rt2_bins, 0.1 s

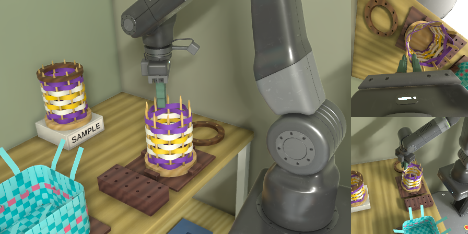R 444 -126 163, 0 0 -100, -40 92 0, 13. Camera -23 680 613, 41 -78 -47, -89 -45 -4

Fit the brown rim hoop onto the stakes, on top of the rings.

0 128 128 132 128 128 128 225
